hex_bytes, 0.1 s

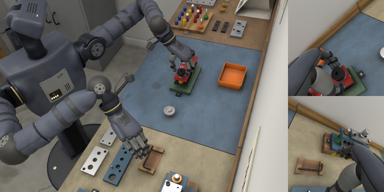R -107 762 488, 0 100 0, 68 0 -73, 96, tips 15 -12 123, 21 106 124, 4 106 125, -13 107 122, -28 104 102. L 77 799 841, 0 100 0, -88 0 48, 40, tips 15 -19 125, 24 -74 125, 7 -74 125, -10 -40 63, -22 -39 57. Camera 915, -7 74 66, 100 10 0

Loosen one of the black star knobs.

8008008008008008000008008008008008008008008008008008008008008008008008008007F97FBA6B96F80080080080080080080080080080080180F800800800
